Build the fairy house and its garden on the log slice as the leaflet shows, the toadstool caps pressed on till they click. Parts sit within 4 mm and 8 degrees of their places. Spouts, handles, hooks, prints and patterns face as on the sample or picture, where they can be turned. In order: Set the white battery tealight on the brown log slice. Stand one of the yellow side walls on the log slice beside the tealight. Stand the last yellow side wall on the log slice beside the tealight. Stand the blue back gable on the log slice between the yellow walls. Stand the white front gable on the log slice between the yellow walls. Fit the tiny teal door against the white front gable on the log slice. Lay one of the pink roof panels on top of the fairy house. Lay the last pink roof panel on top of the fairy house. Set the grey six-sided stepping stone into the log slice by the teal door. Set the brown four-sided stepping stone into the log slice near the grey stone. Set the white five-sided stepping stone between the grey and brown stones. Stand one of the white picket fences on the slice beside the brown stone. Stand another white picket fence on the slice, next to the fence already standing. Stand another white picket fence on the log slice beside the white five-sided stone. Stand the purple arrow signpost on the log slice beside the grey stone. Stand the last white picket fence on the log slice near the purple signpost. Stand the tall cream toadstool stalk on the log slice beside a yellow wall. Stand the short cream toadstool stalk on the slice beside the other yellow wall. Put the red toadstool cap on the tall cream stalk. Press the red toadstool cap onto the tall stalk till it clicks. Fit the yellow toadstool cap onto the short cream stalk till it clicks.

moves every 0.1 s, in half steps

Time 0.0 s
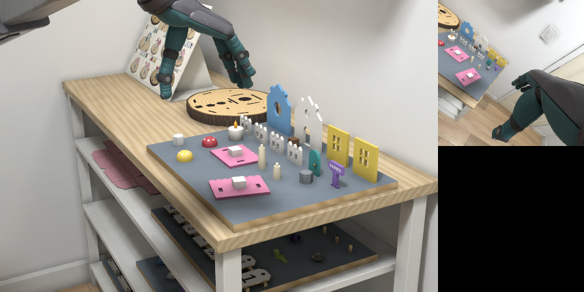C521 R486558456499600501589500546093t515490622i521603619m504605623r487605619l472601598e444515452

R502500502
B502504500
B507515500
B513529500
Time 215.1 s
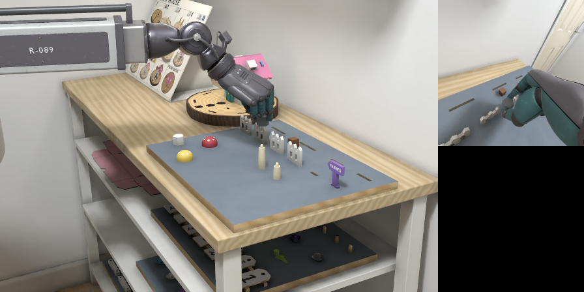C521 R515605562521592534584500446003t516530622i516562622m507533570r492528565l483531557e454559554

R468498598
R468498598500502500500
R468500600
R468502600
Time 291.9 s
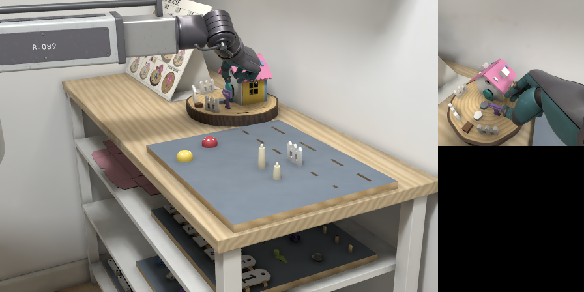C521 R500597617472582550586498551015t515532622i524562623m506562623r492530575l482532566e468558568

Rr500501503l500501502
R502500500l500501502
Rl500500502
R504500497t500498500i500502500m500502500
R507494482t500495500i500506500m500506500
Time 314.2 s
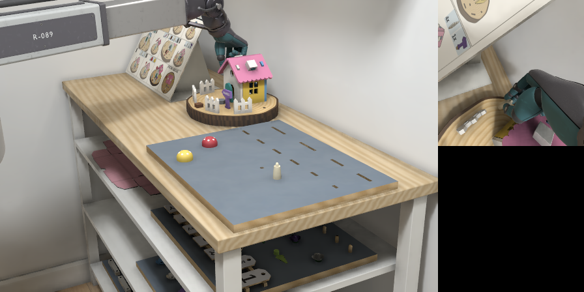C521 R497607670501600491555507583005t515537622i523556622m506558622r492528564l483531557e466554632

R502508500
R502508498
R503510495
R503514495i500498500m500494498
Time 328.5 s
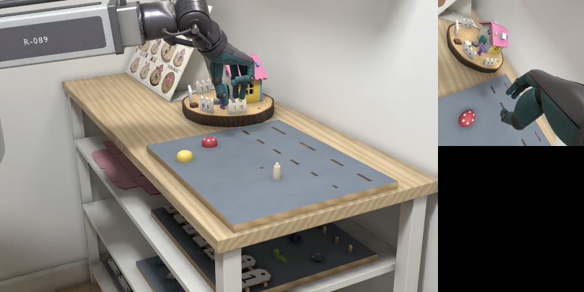C521 R498596566507600500564496577033t515523621i524571623m506571623r491532578l482532570e455549541

R520516399500510502500
R522518398499510504500
R524520400499510504500
R533522404498510502500
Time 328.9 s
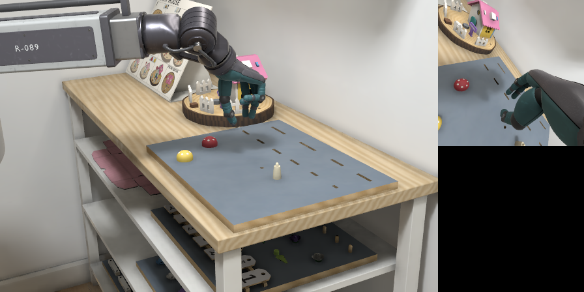C521 R503600544505600500570496572033t515523621i524571623m506571623r491532578l482532570e459552523

R542522409498510502500
R551524415499510504500
R557528422498508502500
R551532437
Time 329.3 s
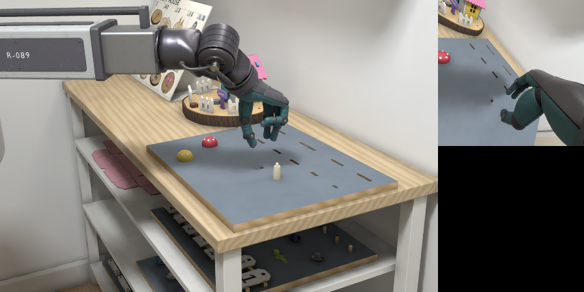C521 R513606524503600500575498567033t515523621i524571623m506571623r491532578l482532570e469556508

R537534458500502500500
R519530482
R507522495
R502512502
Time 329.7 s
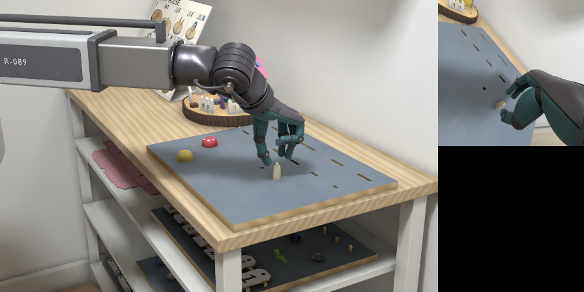C521 R518612519503600501575498566033t515523621i524571623m506571623r491532578l482532570e474561503

hold
R500500502
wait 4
R500500502
hold
hold
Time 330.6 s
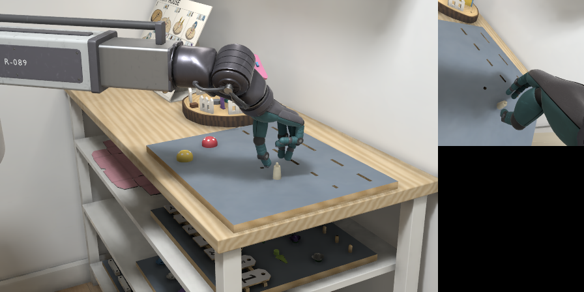C521 R518613519503600500575498566033t515523621i524571623m506571623r491532578l482532570e474561504

hold
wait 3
R502512502t500503500i500498500m500497500
R503522504t500504500i500497500m500496500
R503522504t500504500m500496500
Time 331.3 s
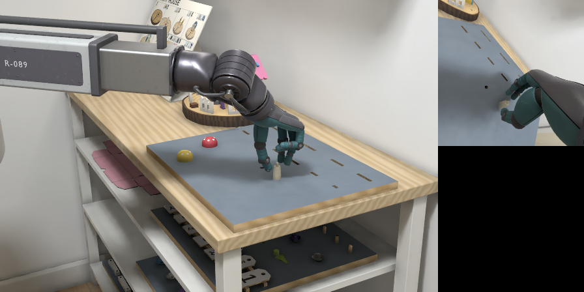C521 R518616519503600500575498566027t515526621i524569623m506568623r491532578l482532570e474563504

R502518502t500504500i500497500m500496500
R502514500i500497500m500496500
R502510500t500503500i500497500m500496500
Rt500503500i500497500m500496500
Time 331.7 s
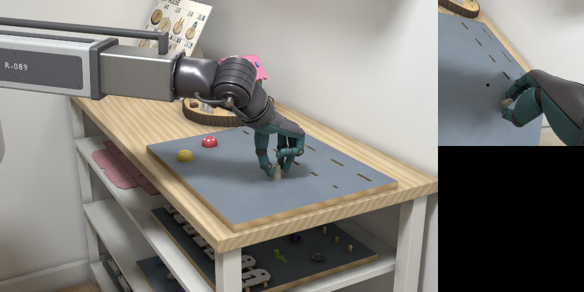C521 R518618519503600500575498566021t515529622i524566623m506564623r491532578l482532570e474566504

Rt500503500i500497500m500496500
Rt499503500i500497500m500496500
Rt499503500i500497499m500496500
Rt500503500i500497499m500496500
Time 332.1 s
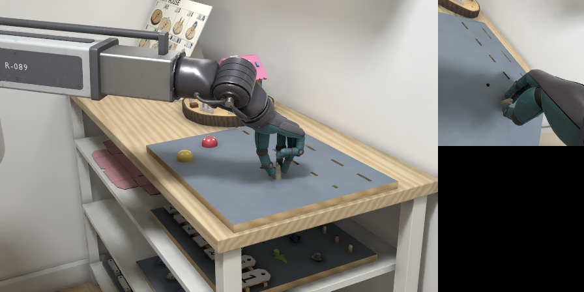C521 R518618519503600500575498566012t515533622i524562622m506558623r491532578l482532570e474566504

Rt500504500m500496500
Ri500500501m500495500
Rt500499500m501500500
Ri500499500m500501500
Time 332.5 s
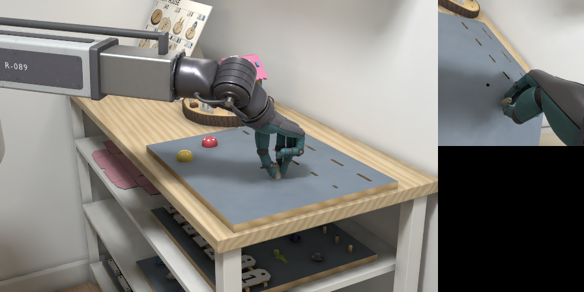C521 R519618519503600500575498566009t515534622i524561623m507556623r491532578l482532570e474566504

Ri500497499
Ri500497499
Ri500499500
Rt500502500i499505501m500499500
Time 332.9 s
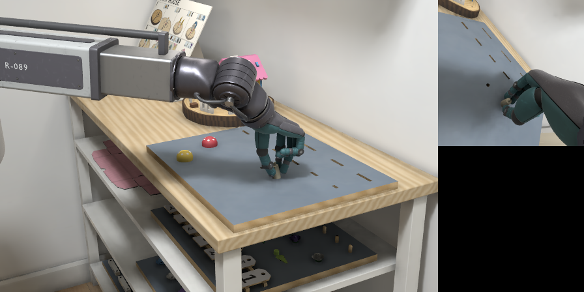C521 R518618519503600500575498566010t515533622i524559622m506557623r491532578l482532570e474566504

Rt501506499i499503501m500497499r500499499l501500500
Rt501511497i499499500m500494498r500499496l501499497
Rt501509497l502499496
Rt501506498r500499496
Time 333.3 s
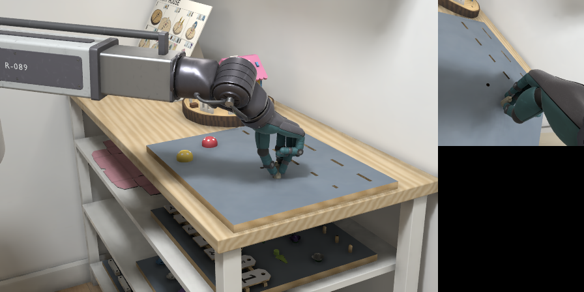C521 R519618519503600500575498566005t515538621i524562623m506553622r492531575l482532567e474566504

R500498502i500496499r500499496l501499496
R500484502m500499500r500499496l501499496
R500468508t501506498i499496499r500499496l501499496
R499464539r500499496l501500497
